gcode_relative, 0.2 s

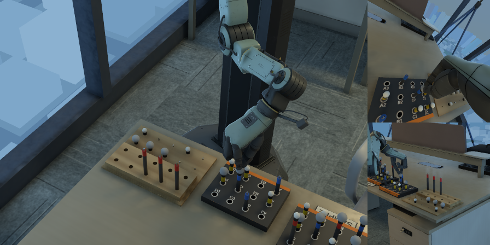R 394 438 136, 8 0 -100, 96 -26 7, 0, tips 19 47 149, 22 62 150, 7 53 88, -13 49 78. Camera 1146 1079 1204, -47 -56 -68, -76 64 0

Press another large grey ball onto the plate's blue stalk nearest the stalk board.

G91 G1 X0.1 Y-0.9 Z0.1
M100 (index) -0.9 1.3 -0.2
M100 (middle) 0.0 0.0 -1.1
